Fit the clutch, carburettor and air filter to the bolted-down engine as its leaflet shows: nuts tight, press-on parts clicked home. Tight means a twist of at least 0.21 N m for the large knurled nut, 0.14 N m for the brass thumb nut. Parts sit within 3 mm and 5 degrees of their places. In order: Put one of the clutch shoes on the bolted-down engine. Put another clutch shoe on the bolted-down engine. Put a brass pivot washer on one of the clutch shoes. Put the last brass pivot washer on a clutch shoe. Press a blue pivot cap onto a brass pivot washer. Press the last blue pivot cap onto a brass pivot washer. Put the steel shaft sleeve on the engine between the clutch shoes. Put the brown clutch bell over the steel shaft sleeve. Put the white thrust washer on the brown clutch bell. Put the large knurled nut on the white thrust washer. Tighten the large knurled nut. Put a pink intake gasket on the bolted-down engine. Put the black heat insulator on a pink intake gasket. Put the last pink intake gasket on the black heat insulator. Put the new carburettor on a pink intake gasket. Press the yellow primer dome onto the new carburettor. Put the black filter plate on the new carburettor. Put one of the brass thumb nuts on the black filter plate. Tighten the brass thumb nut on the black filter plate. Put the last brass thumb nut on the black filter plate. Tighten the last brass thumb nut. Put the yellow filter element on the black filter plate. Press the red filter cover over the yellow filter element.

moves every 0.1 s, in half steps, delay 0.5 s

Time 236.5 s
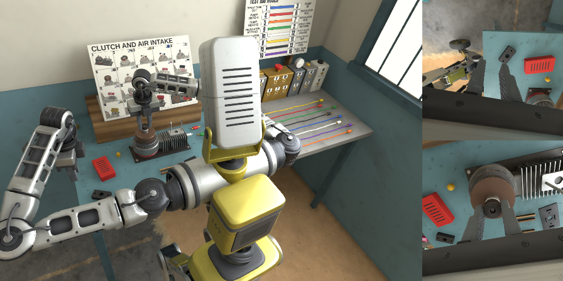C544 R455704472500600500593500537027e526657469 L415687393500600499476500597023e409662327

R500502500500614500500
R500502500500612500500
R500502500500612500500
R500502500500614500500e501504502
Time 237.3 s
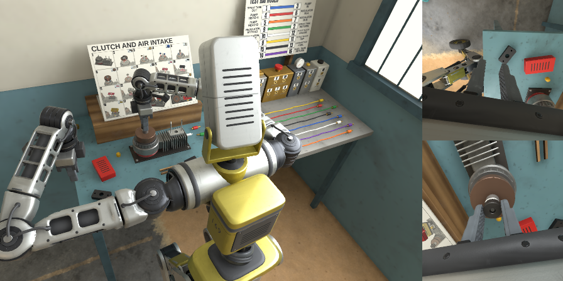C544 R455704472500600499524499403027e526656469 L415687393500600499476500597023e409662327

R500502500502614499500
R500502500500614500500
R500502500500612500500
R500502500500612500500
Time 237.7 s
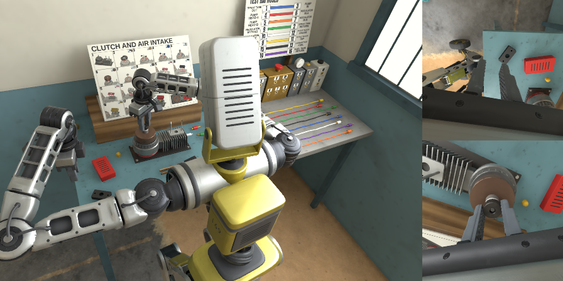C544 R455704472500600499442499419027e526656469 L415687393500600499476500597023e409662327

R500502500500614500500
R500502500500614500500e498506501
R500502500500606500515
R500502500500566500507
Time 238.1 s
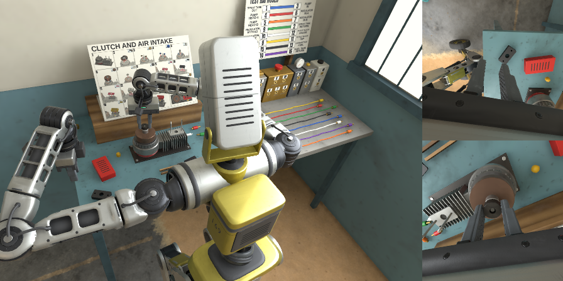C544 R455704472499600500402499481027e527656469 L415687393500600500476500597023e409662327

R500500500
R500498500500504500500
R500498500500492500500
R500500500500452500500
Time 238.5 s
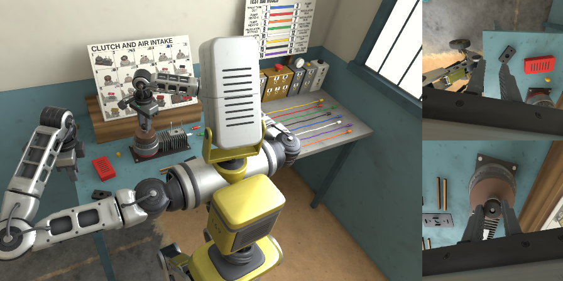C544 R455704472499600500428499570027e527656469 L415687393500600500476500597023e409662327

R500500500500410500500
R500500500500390500500
R500500500500386500500
R500500500500388500500
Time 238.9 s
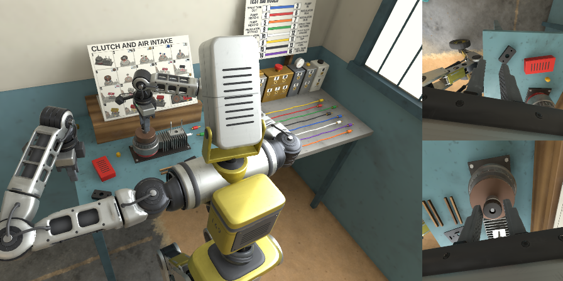C544 R455704472499600500452499588034e527656469 L415687393500600499476500597023e409662327

R500500500500388500500
R500500500500386500500
R500500500500386500500
R500500500500388500500
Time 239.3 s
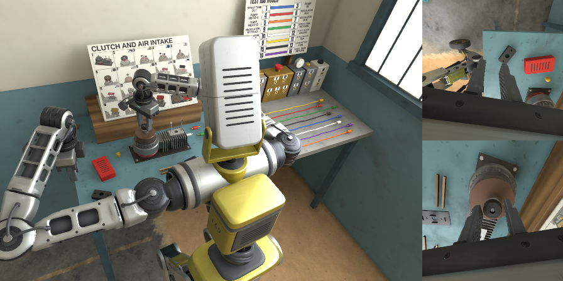C544 R455704472499600500412499548034e527656469 L415687393500600499476500597023e409662327

R500500500500388500500
R500500500500386500500
R500500500500386500500
R500500500500388500500
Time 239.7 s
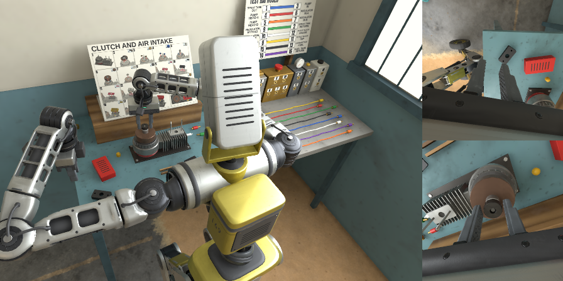C544 R455704472500600499406500465034e527657469 L415687393500600499476500597023e409662327

R500500500500388500500
R500500500498386501500
R500500500498386501500
R500500500500388500500
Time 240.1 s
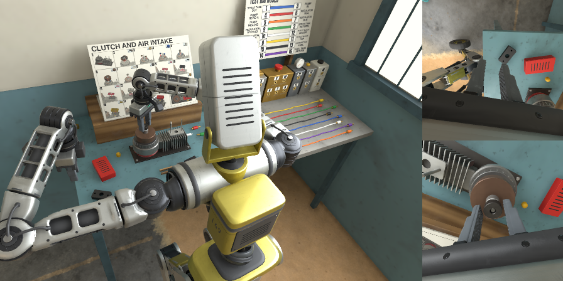C544 R455704472500600499455500411034e526657469 L415687393500600499476500597023e409662327

R500500500500388500500
R500500500500386500500
R500500500500386500500
R500500500500388500500
